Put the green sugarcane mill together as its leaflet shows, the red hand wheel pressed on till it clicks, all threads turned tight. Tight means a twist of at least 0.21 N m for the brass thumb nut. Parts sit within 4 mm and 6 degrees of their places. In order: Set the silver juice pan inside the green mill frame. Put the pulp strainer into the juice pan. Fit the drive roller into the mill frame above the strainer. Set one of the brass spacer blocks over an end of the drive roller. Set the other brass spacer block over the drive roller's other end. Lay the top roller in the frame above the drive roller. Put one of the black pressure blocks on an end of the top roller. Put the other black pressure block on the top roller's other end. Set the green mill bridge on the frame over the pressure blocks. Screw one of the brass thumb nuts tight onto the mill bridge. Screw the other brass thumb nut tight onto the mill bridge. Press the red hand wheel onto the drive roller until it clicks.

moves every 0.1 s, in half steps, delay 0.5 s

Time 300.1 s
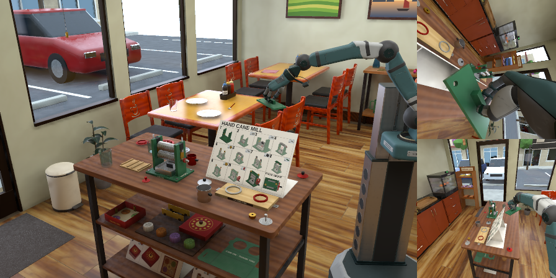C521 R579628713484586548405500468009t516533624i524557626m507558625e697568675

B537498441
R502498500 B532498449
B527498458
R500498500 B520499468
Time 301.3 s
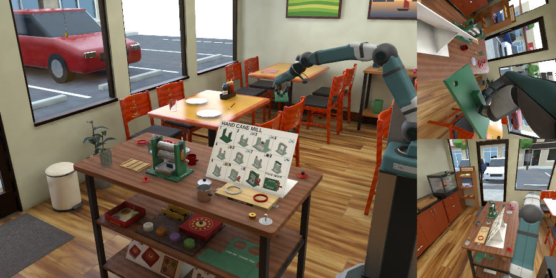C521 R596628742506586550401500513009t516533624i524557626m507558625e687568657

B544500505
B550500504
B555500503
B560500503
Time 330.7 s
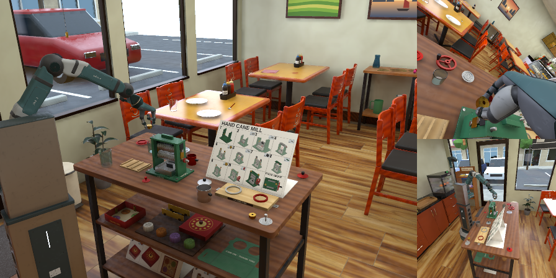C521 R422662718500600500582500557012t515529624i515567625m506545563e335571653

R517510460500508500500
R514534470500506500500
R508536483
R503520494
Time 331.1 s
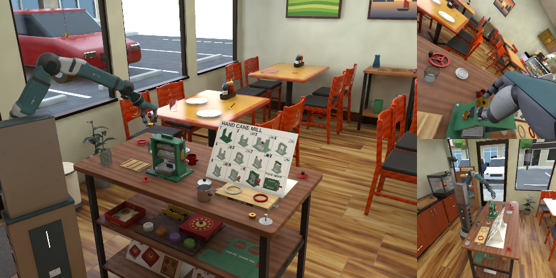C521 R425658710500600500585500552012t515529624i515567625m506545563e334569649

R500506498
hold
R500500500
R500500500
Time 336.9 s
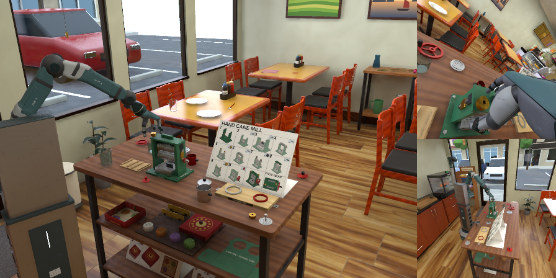C521 R428669704500600501588499548047t515504624i515589625m506543574e338572649

R506498501503500496500
R506498501503500494500
R506498501503500494500
R506498501503500494500
R506498501503500494500
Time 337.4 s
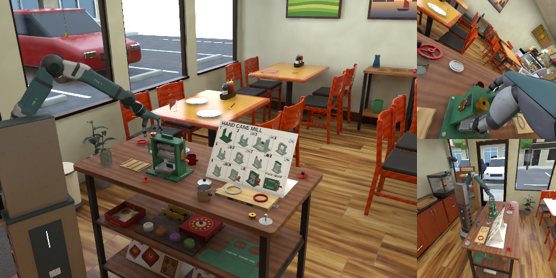C521 R429669704502600502588497548047t515504624i515589625m506543574e338572649

R506498501503500494500
R508496501503500494500
R508498501501500494500
R508498501501500494500
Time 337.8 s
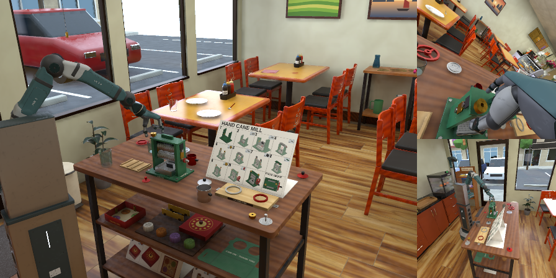C521 R430668705506600504588493548047t515504624i515589625m506543574e338572649

R506498501503500494500
R506498501
R503498508501498496500
R502500516
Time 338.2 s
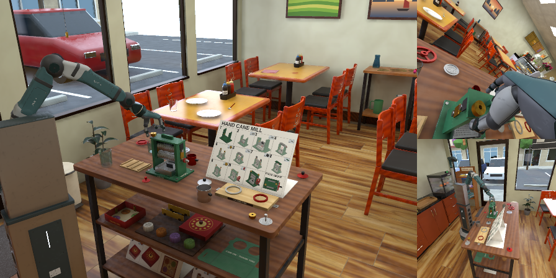C521 R432668705510599506587488547047t515504624i515589625m506543574e338572649

R500500528500496500500
R501500538500494500500
R513500536t500504500
R529500528t501507501
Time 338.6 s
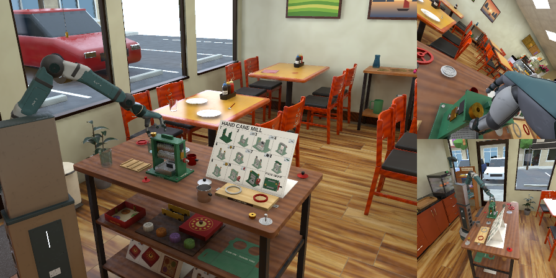C521 R433667705513599508587485547047t515504624i515589625m506543574e338572649

R537500509502502500500t499508501
R538500489500504500500t497509501
R526500471500506500500t494508500
R509502461500506500500t490503500
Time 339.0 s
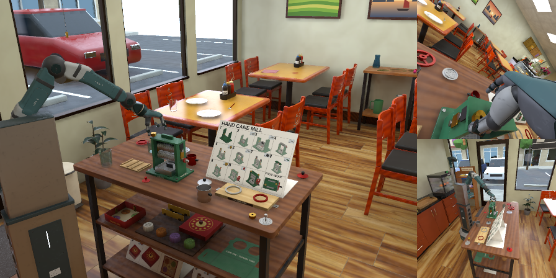C521 R433668711514599508585484551052t515499624i515589625m506543574e340574652

R487502464t490497499
R469504472t492493499
R461504491500498500500t496490499
R460502511500496500500t501488500
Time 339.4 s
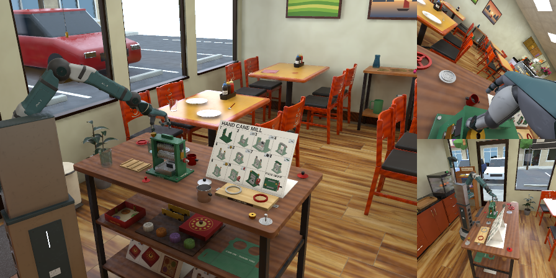C521 R441667712514599508586484549043t522508625i515589625m506543574e344577652

R472502529500494500500t505488500
R489502539500494500500t510492501
R509502538500496500500t512498501
R529502528t511503501
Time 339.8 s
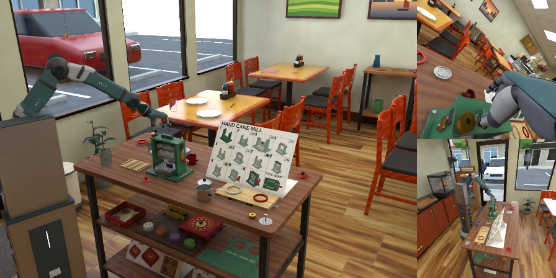C521 R438667705514599508587484546038t509514624i515589625m506543574e340573649

R537502509500502500500t506507501
R536500489500504500500t501508501
R526500471500506500500t497509501
R511500461500506500500t493507500
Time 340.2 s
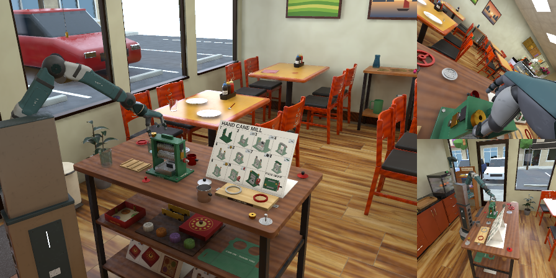C521 R433667711514599508585484550055t510496623i515589625m506543574e340574652

R491502460t490502500
R472504470t488494500
R459506490t486486500
R454506512500494500500t489480500
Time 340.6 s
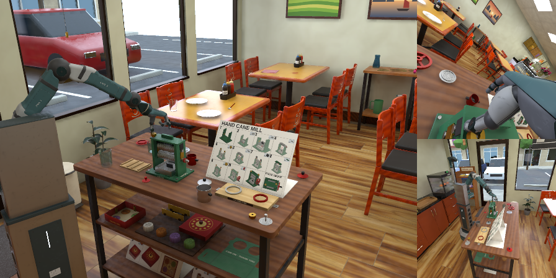C521 R440668712514599508586484549050t528502624i515589625m506543574e343577652

R464506529500492500500t497477499
R480504542500492500500t505480499
R505502539t511491500
R527502528t512499501
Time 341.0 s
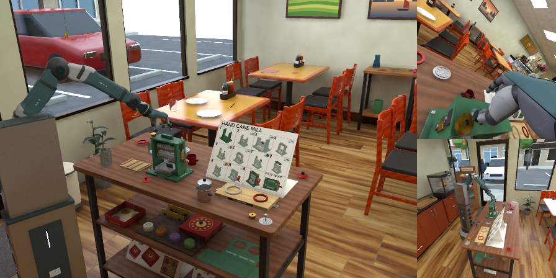C521 R439667705514599508587484546030t516521624i515589625m506543574e341574649

R537502507500502500500t510504501
R540502489500504500500t505508501
R530500474500506500500t499510501
R513500461500506500500t493510501
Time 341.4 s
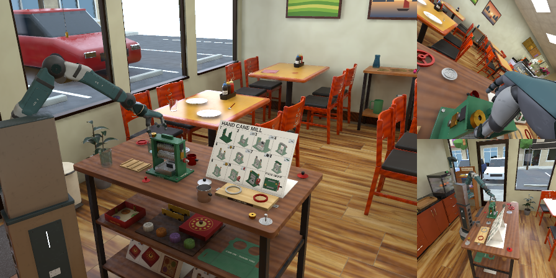C521 R433668711514599508585484551057t505495622i515589625m506543574e340574652

R493502461t488508501
R476502467t483502502
R459504486t479492502
R452506512498492500500t481482501
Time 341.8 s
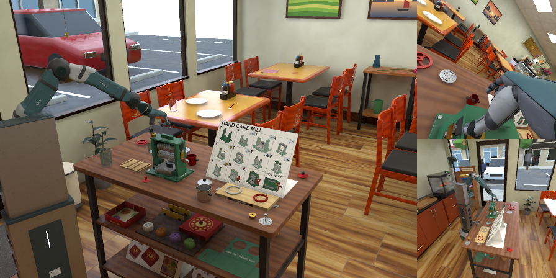C521 R440668712513599508586484549056t529495623i515589625m506543574e343577652

R459510533498490500500t480474500
R474514541498490502500t485469499
R495514538t492464499
R513516526t499465499
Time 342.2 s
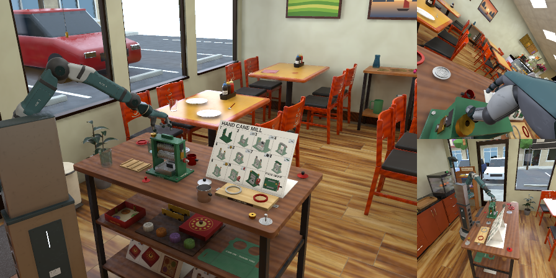C521 R440667705514599508588483545027t529524622i515589625m506543574e341574649

R525518507t504468499
R528520488500504502500t508474498
R520522468500506500500t509480498
R506522458500506500500t507485497
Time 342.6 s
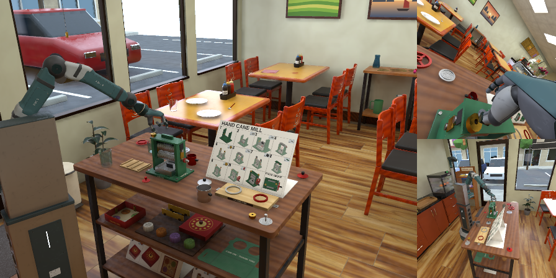C521 R435666711515599509585483550028t505523621i515589625m506543574e340574652

R485522460500504500500t504488498
R468520467t500487498
R455520486
R453518506500494500500t494477498
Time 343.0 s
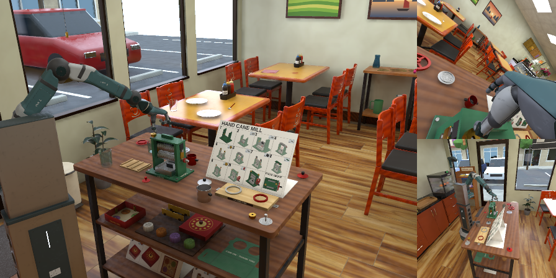C521 R441665713514599508586484549048t512503623i515589625m506543574e343576652

R461516523498492500500t496472499
R477518535498492500500t502474499
R505522537t504482499
R521524527t506486500
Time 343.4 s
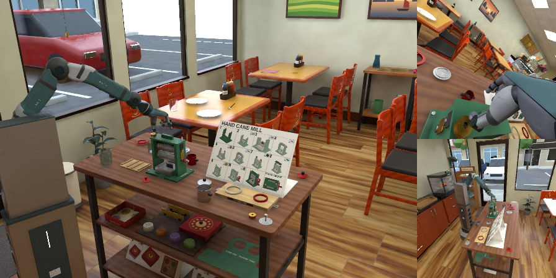C521 R439666706514599508587484546033t523518621i515589625m506543574e341574649

R529524510500502500500
R534522490502506498500t509497501
R526522473503508496500t508500501
R513522461503508496500t504503501
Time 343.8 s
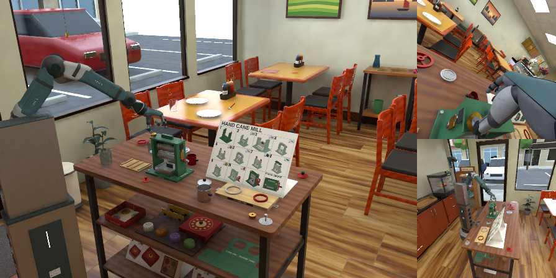C521 R434665711514599508585484550048t511503620i515589625m506543574e340574651

R495524465
R478524471t494503501
R479524479t493501501
Rt486496500
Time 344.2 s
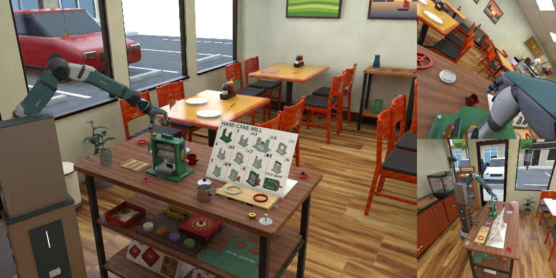C521 R440665712512599507586486549063t519489620i515589625m506543574e343576652

R495524493t489492500
R496524497t486491500
Rt484492500
Rt483496501i500497500
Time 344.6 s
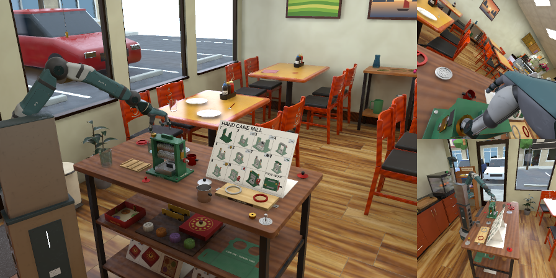C521 R438665706512599507588486546050t530502621i515589625m506543574e341574649

R499516494t486509504i500488500
R499508494t489510504
R501502496t490510503i500488500
R502500498t491502501i500495500
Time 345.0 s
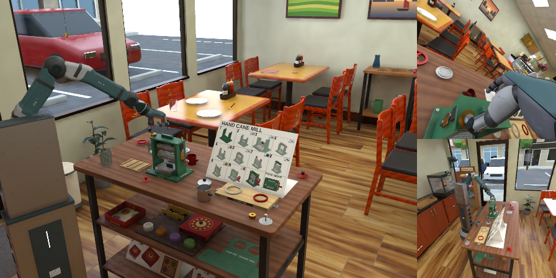C521 R437665706513599508588485546047t528504620i515589625m506543574e340573649

R496500499498498500500t496498500i500497500
R488500498497498504500t499504500i501492499m500500498
R480502497495498505500t500512498i501485497m500500497
R476502499495498509500t501519497i502481496m500500497
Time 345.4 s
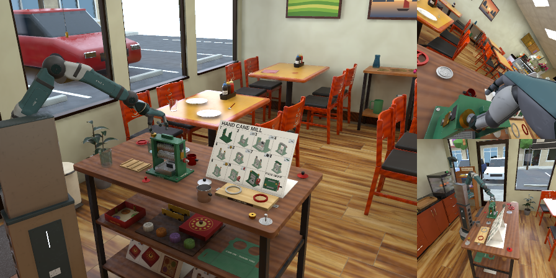C521 R437665705512599507588486546034t522511624i515578625m506543574e340573649

R474504499494498511500t499503500i499506501m500500502
R476504499494498511500t499496501m500500502
R478504497495498509500m500500502
R482504498495498509500m500500501
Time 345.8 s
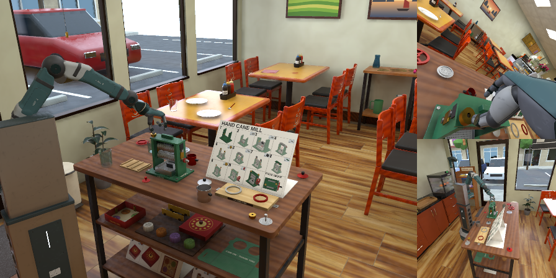C521 R436665705511599506587487547028t515515625i515571625m506543573e339572649

R488508500i500501500
R496512501
R498516500
R500514500
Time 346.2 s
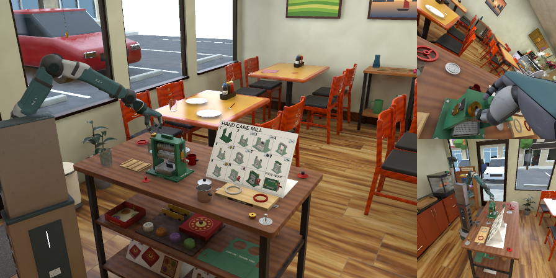C521 R430666704504600502587496549021t515522624i515571625m506543573e337571648

R500510500
hold
hold
hold
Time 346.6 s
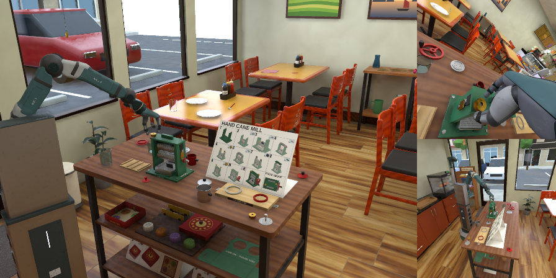C521 R428668704500600500587500549024t515520624i515574626m506543574e338572649

Rt500491500i500509500
Rt500485500i500516500
Ri500514500
hold
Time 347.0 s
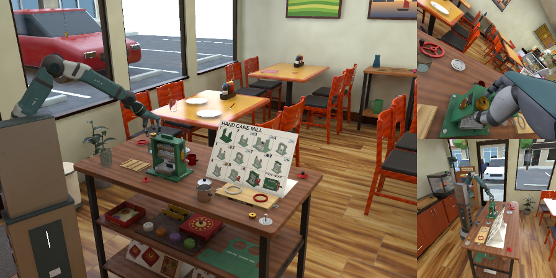C521 R428669704500600500587500549024t515519624i515574626m506543574e338572649

hold
hold
hold
R502500500
R502500500500500498500
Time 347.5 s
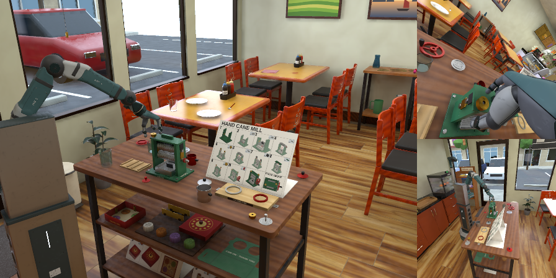C521 R428669704500600500587500549045t514506624i515589626m506543574e338572649

R504498501503500496500
R506498501503502496500
R506498501503502496500
R506498501503500494500
R506498501503500494500
R508498501503500494500
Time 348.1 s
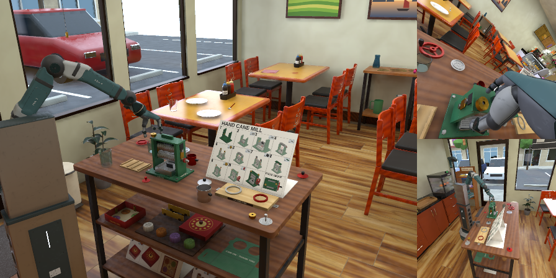C521 R428669704502600501587498549047t515504624i515589626m506543574e338572649

R508498501503500494500
R508498501503500494500
R506498501503502494500
R506498501503502494500
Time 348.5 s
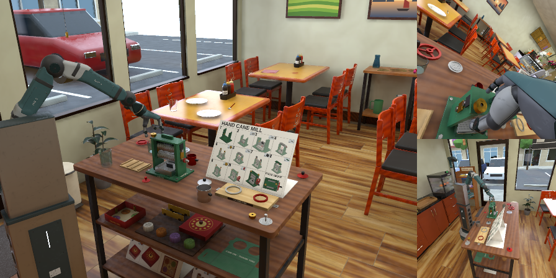C521 R430669704505600503587494549047t515504624i515589626m506543574e338572649

R506498501503500496500
R508498501503500494500
R508498501503500494500
R506500503503500496500
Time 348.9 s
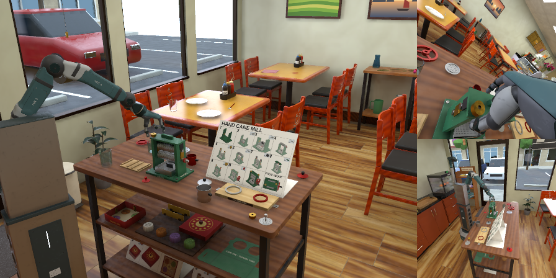C521 R432668705509599505587490548047t515504624i515589626m506543574e338572649

R503500510
R501500522500498498500
R499500534500494498500
R505500539500494500500t503503501
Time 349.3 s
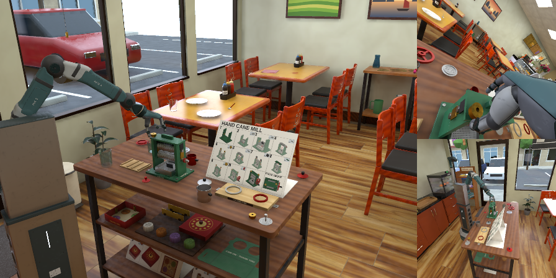C521 R433668705513599507587485548047t515504624i515589626m506543574e338572649

R520500533t504507501
R536502519t503509501
R540502499500504500500t500511501
R535500480500506498500t496511501
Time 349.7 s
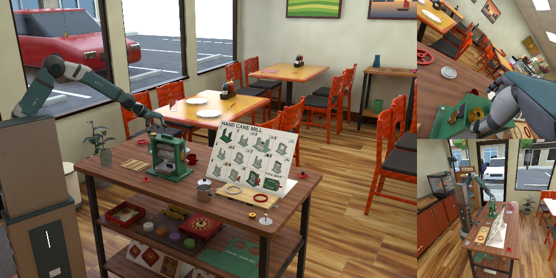C521 R434668709514599508585484549052t512499624i515589626m506543574e339573650

R519500466500506498500t491507500
R497502463500504500500t490501500
R478502469500502500500t492496499
R466502481t494492499
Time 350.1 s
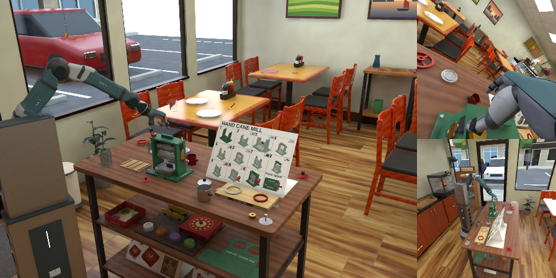C521 R439668713513599508586485549048t523504624i515589626m506543574e343577653

R462502501500496500500t498489499
R465502520500494500500t502488500
R477502535500494500500t507489500
R497502540500494500500t511495501
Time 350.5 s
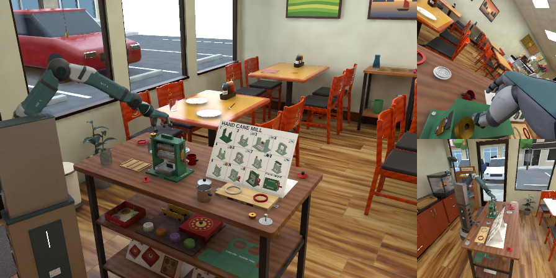C521 R440668706514599508587484546036t513515625i515589626m506543574e342575650

R517502537t514500501
R536502521t510505501
R542502500500504500500t504508501
R534500486500506500500t499508501
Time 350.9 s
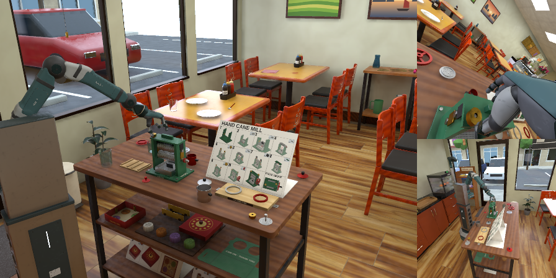C521 R434668709514599508586484549051t504500623i515589626m506543574e339573650

R518500488t494508501
Rt493504500
R500502498t490501500
R498502500t490499500
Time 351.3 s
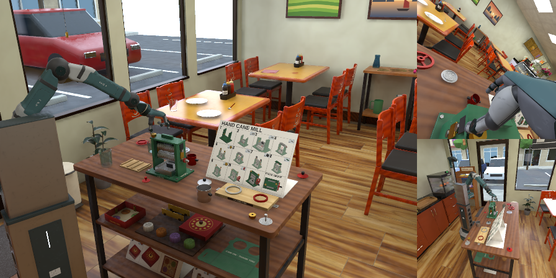C521 R439668713513599508585485550053t524498624i515589626m506543574e343577653

R498498500t492508500i500491500
R498490502t496510500i500489500
R498482502i500489500
R498482502t501499500i500499500
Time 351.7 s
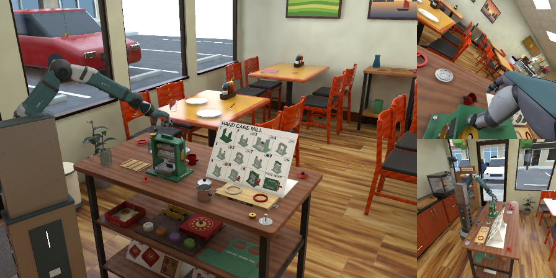C521 R442668712514599508586484548043t522508625i515589626m506543574e344577653

R494488499t501505499i501493499m500500499
R487494492497500504500t500502500i500496500m500501500
R478500487495500507500
R470502482495500509500t500505499i500495499m499500500
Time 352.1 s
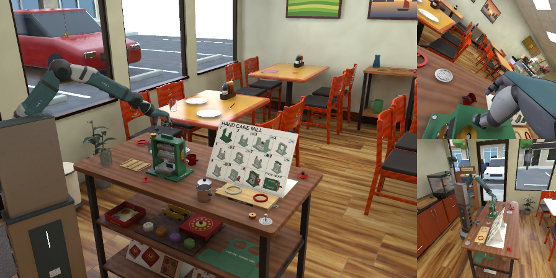C521 R441666711514599508586484548029t515517625i515579626m506543574e344577652

R466504481494500511500t500501500i500499500
R464504479494500511500
R466502481494500511500m500500501
R470502482494500511500t500499500i500501500
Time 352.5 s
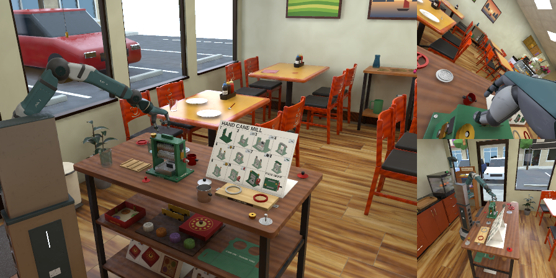C521 R439665710511599506586487549025t515519625i515574625m506544574e342575651

R480504487495500507500
R491510495497500504500
R496516497
R500516500
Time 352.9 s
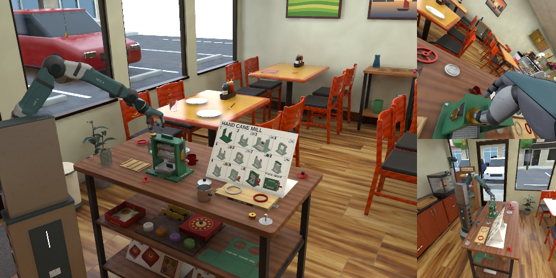C521 R431665706504600502587496549023t515520624i515573625m506544574e338572649

R500512500
R500506500
hold
hold
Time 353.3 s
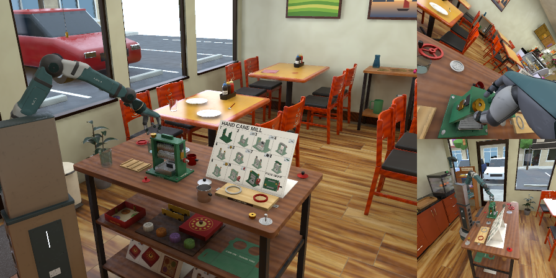C521 R428667704500600500587500549024t515520624i515574625m506544575e338572649

Rt500505500i500495500
hold
Rt500505500
Rt500504500i499495500
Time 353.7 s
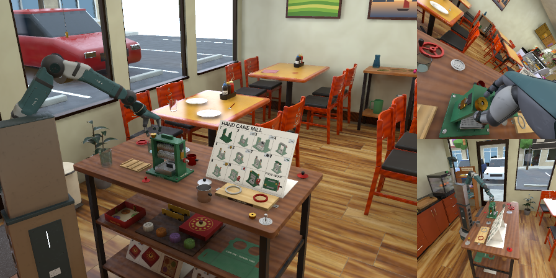C521 R428669704500600500587500549024t515520624i515574625m506544575e338572649

Rt500504500i499495500
Rt500504500i499500500
Rt500501499i500497499
Rt501507498i502491498m500500498
Rt501510497i502487497m500500497
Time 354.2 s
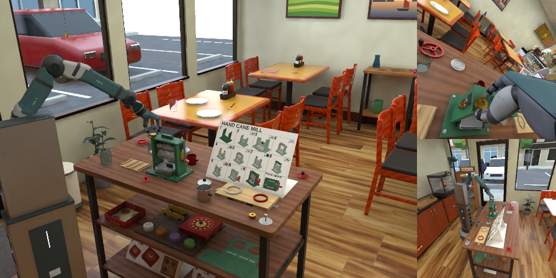C521 R428669704500600500587500549016t515525624i515569625m506544575e338572649

hold
Rt501510498m500500497
Ri501488497m500500497
Rt501510498m500500497
Rt501511498m500500497
Rm500500497
Rt502511497i502487497m500500497
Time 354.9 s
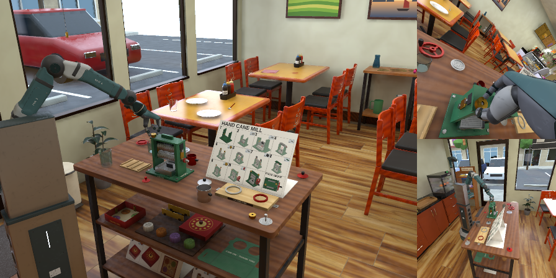C521 R428669704500600500587500549013t515527624i516567625m506544571e338572649

Rt502512497m500500497
Ri502486496m500500497
hold
Rm500501498
